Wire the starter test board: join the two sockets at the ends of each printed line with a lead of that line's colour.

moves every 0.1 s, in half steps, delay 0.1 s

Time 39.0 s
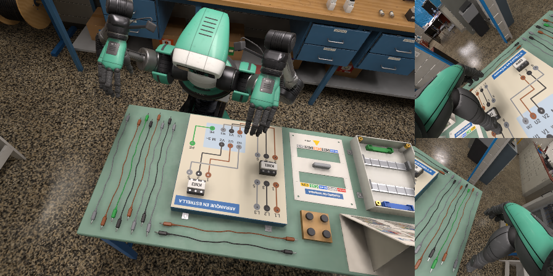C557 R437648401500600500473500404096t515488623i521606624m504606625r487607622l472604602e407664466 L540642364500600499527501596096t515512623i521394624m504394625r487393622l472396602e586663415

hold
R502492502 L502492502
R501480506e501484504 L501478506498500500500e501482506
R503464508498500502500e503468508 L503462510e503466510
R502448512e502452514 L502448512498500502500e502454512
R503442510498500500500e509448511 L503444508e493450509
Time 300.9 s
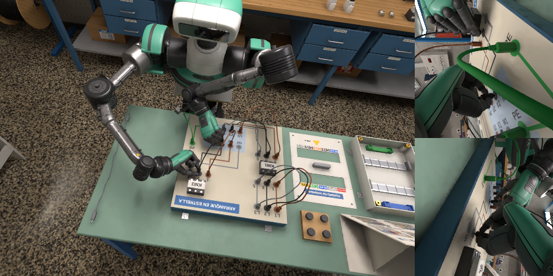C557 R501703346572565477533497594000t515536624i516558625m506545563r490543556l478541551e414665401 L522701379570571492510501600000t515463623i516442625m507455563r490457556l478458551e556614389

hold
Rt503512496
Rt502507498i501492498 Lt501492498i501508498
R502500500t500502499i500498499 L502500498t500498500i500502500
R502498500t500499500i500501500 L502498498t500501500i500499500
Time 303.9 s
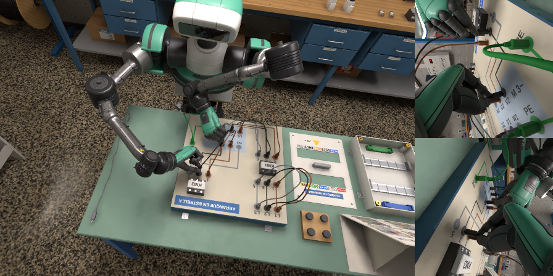C557 R501697346568570479530500595000t513539624i516554626m506543571r490540563l479540557e416660399 L523696379570571492511501599000t511462624i517448626m506457570r490460562l479461557e559612390

Rm500500497l500500498 Lm500500497r500500497l500500498
Rm500500497r500500497l500500498 Lm500500497r500500497l500500498
hold
R501508496m500500497r500501497l500501498 Lm500500497r500499498l500499498
R501512496 L504512503
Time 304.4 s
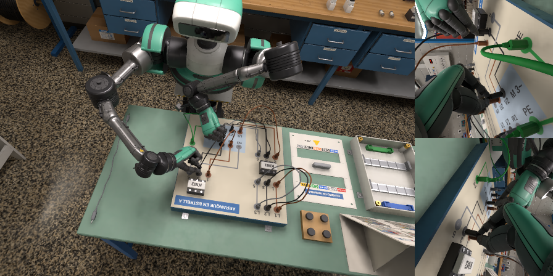C557 R501697346568570479529500596000t513539624i516554626m506544567r490540559l479540554e417660399 L523697379570571492511501599000t510462624i516448626m506457566r491460558l479460553e559612390

R501518496m500500497r500501498l500501498 L504518503
R501524496 L504524503m500499498r499499499l500499499
R501526494 L504528503
R501524494t505522491m500501499r499501499l500501499 L506526501
Lm500499500r500499499
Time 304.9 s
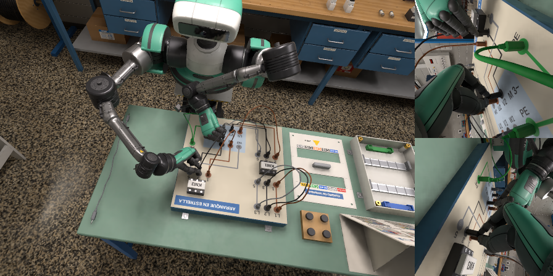C557 R501698346568570479529500596000t512540624i516555626m506544563r490541557l478541551e417661399 L522698379570571491511502599000t508461624i516447626m506456563r490459557l478459552e557613390

Lt508483494i504520492r500498499
Lt508489497i503514495m500500502r500499500
Lt507492498i502511496m500501503r500500502l500501502
Lt507491498i502512496m500501504r500501503
Lt506489497i502514495r500501503l501501502
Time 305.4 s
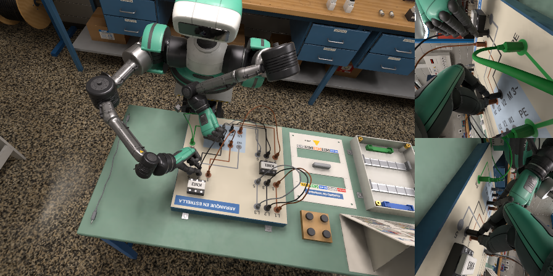C557 R501698346569570479529500596000t512540624i516555626m506545563r490542556l478542551e417661399 L522698379570571491511502599000t510461624i516446626m506456565r490458557l478459552e557613390

L510520501t505488496i503515494
Lt505488496i503517494
R501516496t505519493i504478491m500500501r500501500l500499501 L508512499t505490497i503515495l500500501
R502504498t504508497i502490496m500499505r501499502l501498503 L507496493t504498499i501505498m500500503r500500502l500500502
R502498500t504495500i500504499m500499510r500498507l501498506 L499480492t503508500i500494499m500500506l500500503
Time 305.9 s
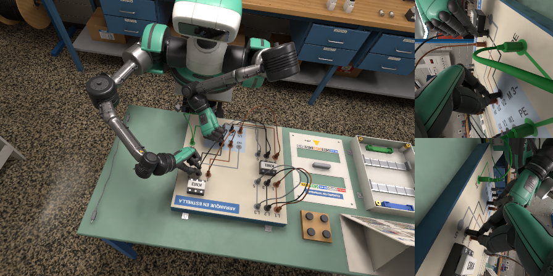C557 R501698346568570479529500596000t512539624i516555626m506544564r490542557l478541552e416661399 L522698378570571492511501599000t514461624i517446626m506456568r490459560l478460555e558613390

Rt503490500i499509499r500499505l501498507 L484462496t501510500i498489499m500500506r500500502l500500503
Rt503489501i499510499m500500506r500499503 L464432501500498500500t500510500i498488499m500500504r500500502e495474524
Ri499509499r500500502 L445398507500498502500t500506500i499493500r500500502l500500502e492466533
Rt500498500i499503500r500500502l500500502 L441378506499490510500t500502500r500500502e499464536
Rr500500502 L451376506495476524500r500500502e512470534
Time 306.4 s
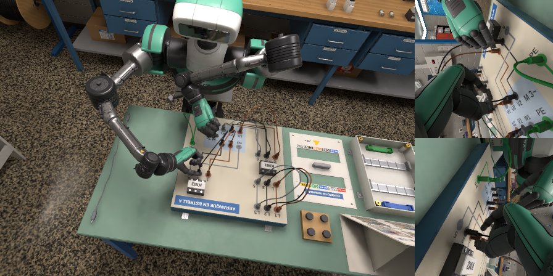C557 R501698346568571479529500596011t516528625i515565625m507543574r490540563l478539559e416660399 L513678379568573494508501600011t515471624i515435625m506456574r490459564l478460558e558606396

Rr500500502 L465392505493460537500t500499500l501501501e518476529
Ri500499500r500500502 L472412510490448547500r500501501
L470436516489440549500r500501501
L462460525491436549500r500501501
L456480530492434545500e486490516
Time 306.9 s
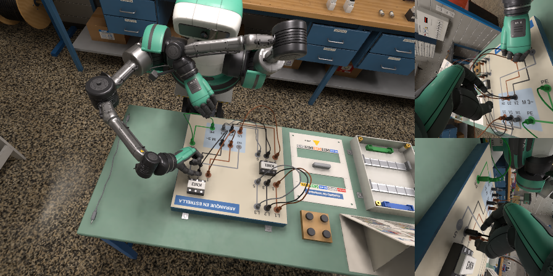C557 R501698346567571479529500596010t515529624i515565625m507543574r490540566l478539560e416660399 L503658383533594511463502593010t515471624i515435625m506456574r490460566l479461559e562602402

L453492532492432541500e481488518
L455500532493430539500e480490515
L457504533495428538500e484490514
R500500502 L459508533496426534500e485498506
R500498502 L461510533498424530500e485508490
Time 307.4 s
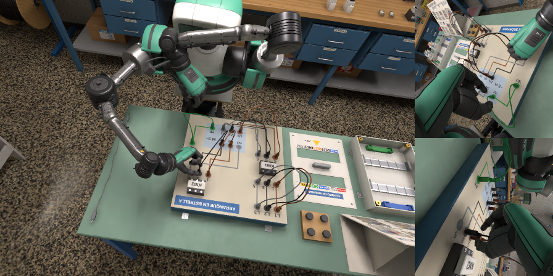C557 R501698346567571479529500596010t515529624i515565625m507543574r490540566l478539560e416661399 L490658392490599514418484554010t515471624i515435625m506456574r490460566l479461559e557599406

R498496502 L462512531499424526500e485518476
R494492499 L462512529499422522500e485514480
R490488503 L462514531502422518500e483516480
R483480504 L459514533504422517500e482512485
R471470506498500502500 L460516531504420513500e482518481
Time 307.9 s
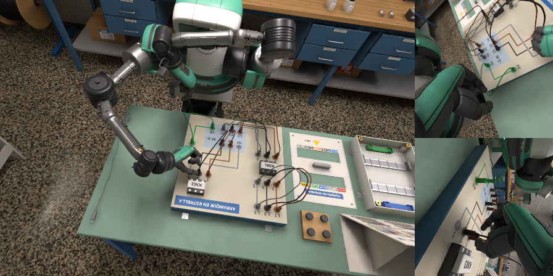C557 R499696347568571479529500596010t515529624i515565625m507543574r490540566l478539560e415659400 L479661400466594498406466491010t515471624i515435625m506456574r490460566l479461559e553603401

R455454508497496504500 L460516529505420511500e480516485
R432446507492488511500 L458516527507420507500e480520481
R411442502485478522500 L456516526509420505500e478516485
R394452496477470535500 L456518526512420502500
R386472491472460545500 L456518524514420500500e478510495
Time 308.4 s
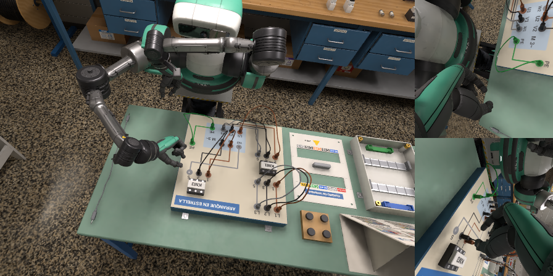C557 R480683348559578480515513598010t515529624i515565625m507543574r490540566l478539560e410650404 L468666407469593481437465431010t515471624i515435625m506456574r490460566l479461559e546607398

R385494485467454552500 L457518522514420498500e481530475
R392506478464450556500e507450509 L455520518517422496500e480552455
R397512472464450558500e504442515 L453522516521424493500e480560451
R403514471464450558500e501440522 L454522514521424493500e481556459
R405516469464450556500e493454525 L454522514524424489500e482548469
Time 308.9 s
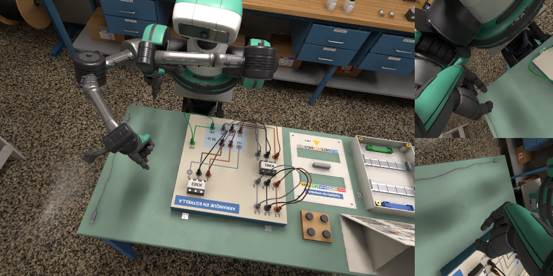C557 R452685342529592473463537585010t515529624i515565625m507543574r490540566l478539560e411637407 L457671412488597481496481402010t515471624i515435625m506456574r490460566l479461559e540617390

R408520465464450556500e484472526 L452524512526426487500e483544476
R407522459464450556500 L451528508528426486500e483548476
R407526455464450558500 L451534502530428484500e489548476
R408528447462450557500 L454536498532428484500e489552474
R409530437462450556500e467518522 L454536496535430482500e493556475
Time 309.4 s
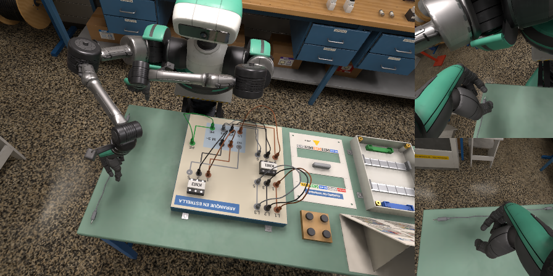C557 R427690331501587451417528548010t515529624i515565625m507543574r490540566l478539560e405634414 L446678414507600506556501417010t515471624i515435625m506456574r490460566l479461559e536630384

R427542430465454552500e477526509 L455542492537432481500e495560479
R454558423470458546500e492520499 L453546486539432479500e494552481
R481566431477466537500e511530475 L456552484541434479500e498558482
R498562455485478524500 L458556484543436480500e498558484
R503554478490490513500 L460566485545438480500e502566484
